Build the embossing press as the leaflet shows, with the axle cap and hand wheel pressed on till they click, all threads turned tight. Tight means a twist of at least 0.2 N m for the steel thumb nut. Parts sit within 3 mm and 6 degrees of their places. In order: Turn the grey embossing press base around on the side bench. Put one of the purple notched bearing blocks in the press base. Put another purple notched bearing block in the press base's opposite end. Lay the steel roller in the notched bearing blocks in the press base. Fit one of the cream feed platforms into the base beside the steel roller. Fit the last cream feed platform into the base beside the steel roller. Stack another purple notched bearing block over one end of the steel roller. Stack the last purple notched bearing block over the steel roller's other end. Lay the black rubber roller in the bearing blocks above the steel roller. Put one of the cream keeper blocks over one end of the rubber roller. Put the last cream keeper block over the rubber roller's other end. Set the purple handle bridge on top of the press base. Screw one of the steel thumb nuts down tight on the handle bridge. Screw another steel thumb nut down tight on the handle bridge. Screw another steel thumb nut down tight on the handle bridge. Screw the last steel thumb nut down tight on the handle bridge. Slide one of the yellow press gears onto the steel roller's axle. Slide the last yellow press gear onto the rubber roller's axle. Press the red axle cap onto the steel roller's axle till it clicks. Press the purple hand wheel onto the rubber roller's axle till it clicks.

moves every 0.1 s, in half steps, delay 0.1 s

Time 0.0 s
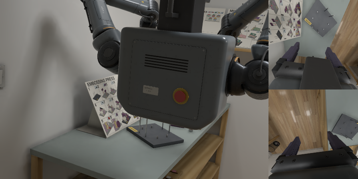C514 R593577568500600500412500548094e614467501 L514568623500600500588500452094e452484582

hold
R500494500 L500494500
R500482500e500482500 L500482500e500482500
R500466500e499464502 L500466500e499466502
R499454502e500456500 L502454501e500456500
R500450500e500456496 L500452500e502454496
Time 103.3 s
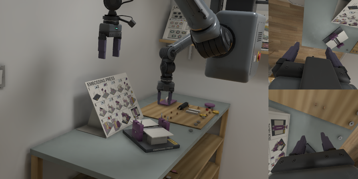C514 R552627690500600500600500500051e602519723 L474548565500600500548500588094e515463502

R559514618500520500500
R561516619501522498500
R562514620501522498500
R561514619500520500500
R559514618500520500500
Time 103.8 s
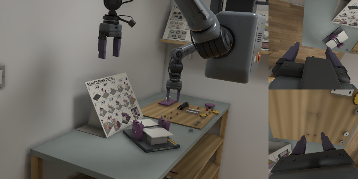C514 R568631720500600500598500481051e630522726 L475548565500600500548500588094e516464502

R559514618502520501500
R559514618502520501500
R561514619500520500500
R559514618500520500500e496500498
R553516607502518501500
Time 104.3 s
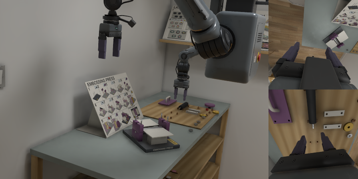C514 R587635756500600499592500461051e641525725 L475548565500600500548500588094e516464502

R543520589503514499500
R529530557501510498500e477526498
R515534531
R506526511502502501500
hold
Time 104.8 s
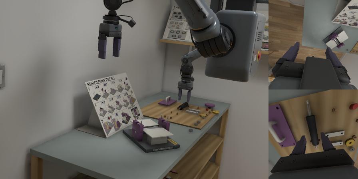C514 R596642773500600500588500452051e635529726 L475548565500600500548500588094e515463502

hold
hold
R500520500
R504538502
R503544499
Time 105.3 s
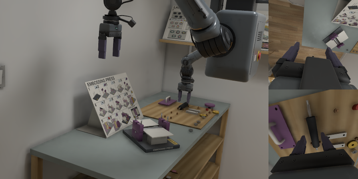C514 R596644774500600500588500452051e634531726 L475548565500600500548500588094e515463502

R502540501
R500530500
R500520500500500500460
R500510500500500500460
R500504500500500500460
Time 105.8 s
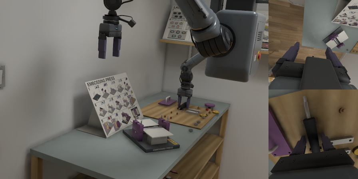C514 R596654774500600500588500452051e629536725 L475548565500600500548500588094e515463503

R502500501500500500460
R500500500500500500467
hold
R500496500
R497478497
R494460489500502500500
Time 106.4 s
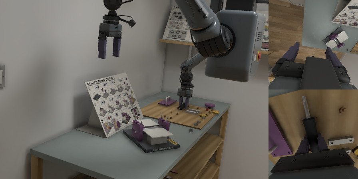C514 R596654773500600500588500452031e629536725 L475548565500600500548500588094e515463502

R484460462500506500500
R471468432500508500500
R458472407500510500500
R454474396498512499500
R453474394498512499500e508488501
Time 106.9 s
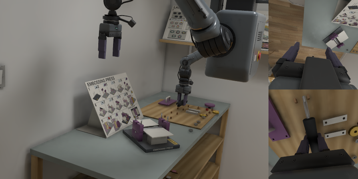C514 R589644757500600501584500446031e638530725 L475548565500600500548500588094e515463502

R453476394498512499500e497488501
R454476392500512500500e493494501
R452476391499512502500e481496503
R452476391497512501500
R453474394498512499500
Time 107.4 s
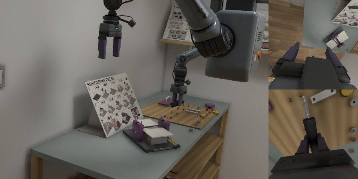C514 R577639730500600501578501437031e638528726 L475548565500600500548500588094e515463503

R454476392500512500500
R454476392500512500500
R454476392498514499500e426500498
R452474393498514499500e416502493
R453474394500512500500e411500489
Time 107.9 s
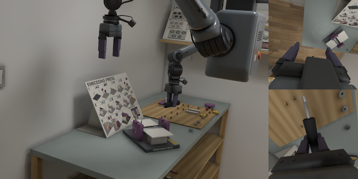C514 R562631697500600500569500427031e623529726 L475548565500600500548500588094e515463503

R456476393500512500500
R454476392500512500500
R452476391498512499500e389484464
R452476391498512499500e383468452
R451474395500512500500e385466440
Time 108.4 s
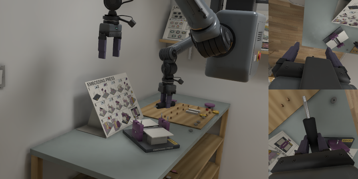C514 R549625667500600500560500420031e595528720 L475548565500600500548500588094e515463503

R453474394500514500500e396476434
R454474392500514500500e399470422 Le500498500
R453476394500512500500e407472414 Le501500498
R453478394500512500500e420486414
R455488394500512500500e429496414
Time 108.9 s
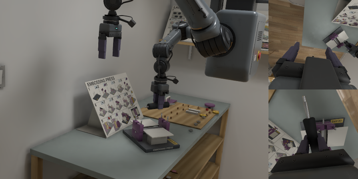C514 R536619637500600500550500413031e566520700 L475548565500600500548500588094e515463503

R459504405500510500500e440500414
R475528443499506502500e465516445
R492548483e486530476
R501550503
R501540503
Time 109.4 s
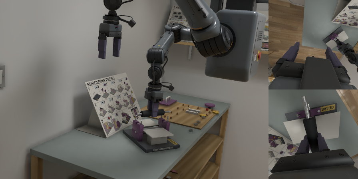C514 R529625621500600500544500410031e553523682 L475548565500600500548500588094e515463503

R500522500
hold
hold
hold
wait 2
R497498501500502500500
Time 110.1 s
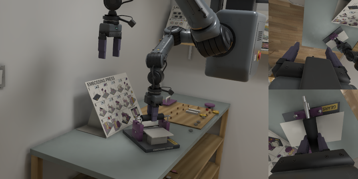C514 R529630621500600500544500410031e553527682 L475548565500600500548500588094e515463503

R497500501
R498504499
R500506500
R500508500
R499508502
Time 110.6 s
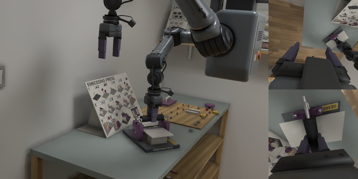C514 R529631621500600500543500410031e553528682 L475548565500600500548500588094e515463503

R498508499
R498508499
R500508500
R500506500
R500506500
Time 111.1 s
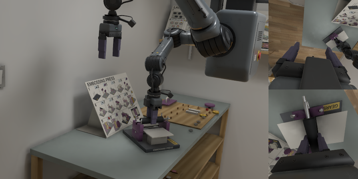C514 R528634621500600500543500410031e553530681 L475548565500600500548500588094e515463503

R500508500
R500508500
R500506500
R500504500
R500502500500500500513
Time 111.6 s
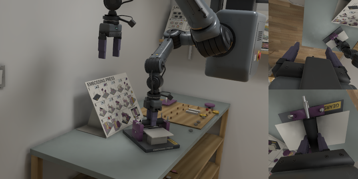C514 R528636621500600500543500410031e553531681 L475548565500600500548500588094e515463503

hold
hold
hold
hold
hold
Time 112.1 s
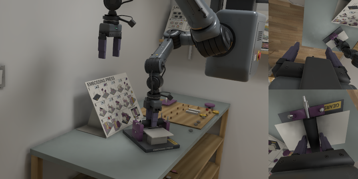C514 R528636621500600500543500410044e553532681 L475548565500600500548500588094e515463503

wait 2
R500472500
R502446505e500460509
R510436522500490500500
R523442546500478500500
R542460578500464500500
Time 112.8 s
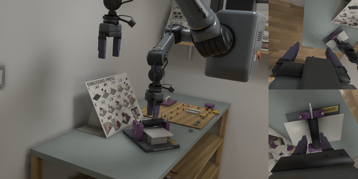C514 R530625624499600500548500412044e554524684 L474548565500600500548500588094e515463502

R555480601501452498500
R562492611501446498500e577468587
R560496610500444500494e588470583
R560500610498444499500e598478579
R563508609499446497500
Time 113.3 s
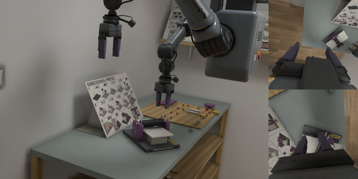C514 R546621652499600500583501444044e573515706 L474548565500600500548500588094e515463502

R560516610500446500500e618514568
R561524608500444500500e628526562
R561526608502444501500e632534548
R557526609502444501500e633536535
R561528608500444500500e629532520 Le503500499
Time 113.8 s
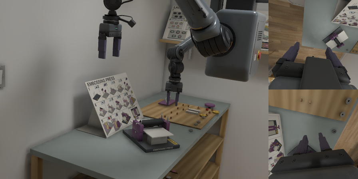C514 R563626683499600500600500493038e607518724 L474548565500600500548500588094e515463502

R558526609500444500500e617516508
R558526609502444501500e607518500 Le500500500
R558524609502444501500
R560522610500446500500
R560518610500446500500
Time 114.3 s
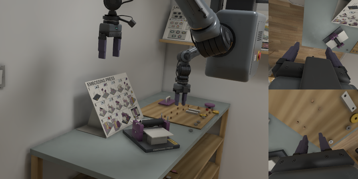C514 R578632710500600500592500540038e639524726 L475548565500600500548500588094e515463502

R560516610502444501500
R560514610502444501500
R556514604500448500500
R549516592500454500500
R532528560502468501500
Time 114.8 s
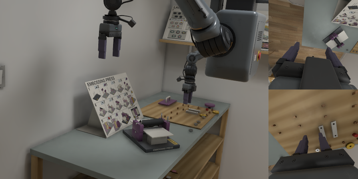C514 R596637742500600499557501582038e653525723 L475548565500600500548500588094e515463502

R516538529502484501500
R503526508
R499508502
R500500500
hold
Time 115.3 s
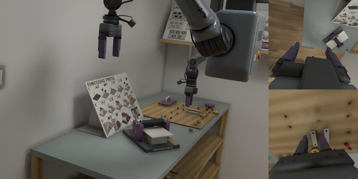C514 R600643748500600500548500588038e651527723 L475548565500600500548500588094e515463503

hold
hold
R500518500
R498538499
R499544497
R501538498
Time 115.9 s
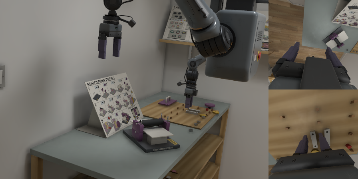C514 R600647748500600500548500588038e649528724 L475548565500600500548500588094e515463503

R500528500
R500520500500500500462
hold
hold
R499500502
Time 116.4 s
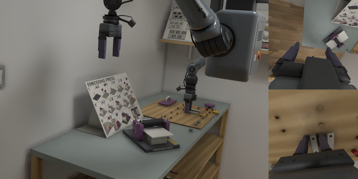C514 R600654748500600500548500588038e645530724 L475548565500600500548500588094e515463503

hold
R500500500
R500496500
R497480497
R494462489500502500500
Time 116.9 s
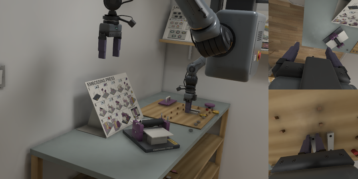C514 R600654748500600500548500588019e645530724 L475548565500600500548500588094e515463503

R482460461500506500500
R469468433500510500500
R456472412500514500500
R452472402499516497500
R449472398499516497500
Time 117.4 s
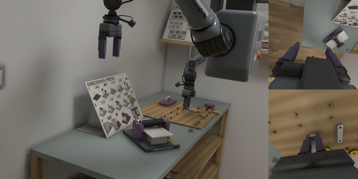C514 R593645735499600500554500584019e649528723 L475548565500600500548500588094e515463502

R448472396500516500500
R450472397500516500500
R448472396498516499500
R448474396498516499500
R450474397500516500500
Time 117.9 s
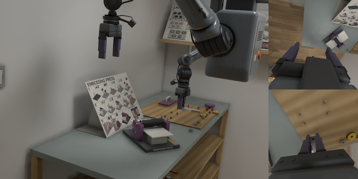C514 R578637706500600500567500575019e638529726 L475548565500600500548500588094e515463503

R450472397500516500500e408502500
R448472396498516499500e392500491
R447472398498518499500e387502482
R448472396500518500500e384502475
R450472397500516500500e375484461
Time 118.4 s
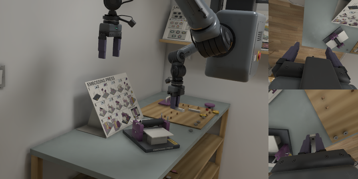C514 R564629678500600500577500563019e611530724 L474548565500600500548500588094e515463503

R448472396500516500500e373470452
R447470398500516500500e378464441
R449472398500516500500e387470430
R453476404500516500500e400462425 Le501502498
R459480416498514499500e422470430
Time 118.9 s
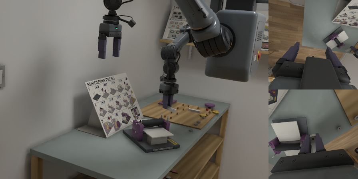C514 R549621649500600500586500551019e577523710 L475548565500600500548500588094e515463503

R472500446498510499500e453496453
R486518472
R496516489
hold
hold
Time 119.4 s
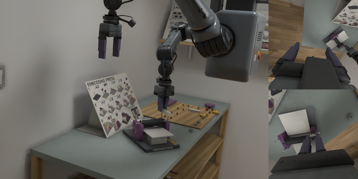C514 R542621636500600500590500544019e564521698 L475548565500600500548500588094e515463503

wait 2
R501500503
R501502503500502500500
R499506502
R499510502
R500510500
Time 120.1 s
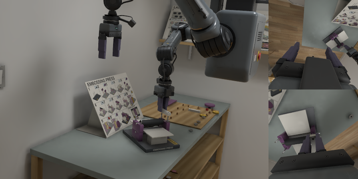C514 R542622636500600500590500543019e565522699 L475548565500600500548500588094e515463503

R500510500
R500512500
R500512500
R500510500
R500510500
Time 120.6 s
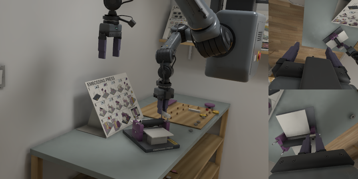C514 R542625636500600500590500543019e565524698 L475548565500600500548500588094e515463503

R500510500
R500510500
R500514500
R500500500
hold
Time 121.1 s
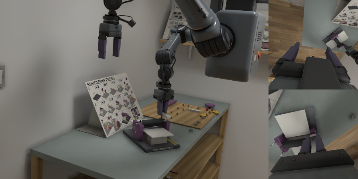C514 R543627636500600500590500543019e564525698 L475548565500600500548500588094e515463503

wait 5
R500504500
R500508500
R500512500
R500518500
R500500500
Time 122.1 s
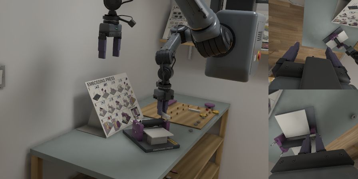C514 R542627636500600500590500543019e565525698 L475548565500600500548500588094e515463503

hold
hold
hold
hold
hold
R499490502
